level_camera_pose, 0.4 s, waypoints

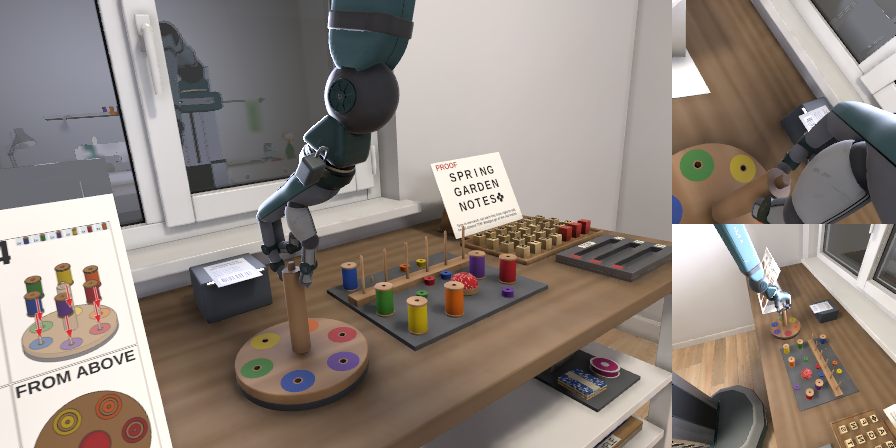R -72 188 477, 0 100 0, -81 0 58, 14, tips 17 26 125, 15 64 125, 7 45 70. Base. Camera 323, -2 26 97, 100 9 0
R482547369500600500419500558014t500500500i500500500m500500500 B500500500

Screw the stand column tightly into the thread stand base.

R482547369500600499419501558010t483504500i516497500m500500499
